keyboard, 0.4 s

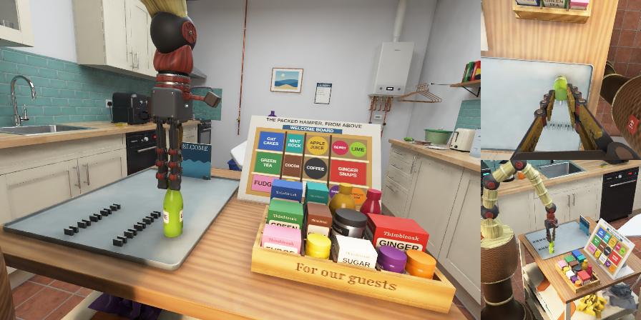R -133 152 464, -1 100 0, -12 0 -99, 26. Base. Camera 288, 1 22 97, 100 -7 0

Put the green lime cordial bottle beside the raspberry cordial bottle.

> r1 x6
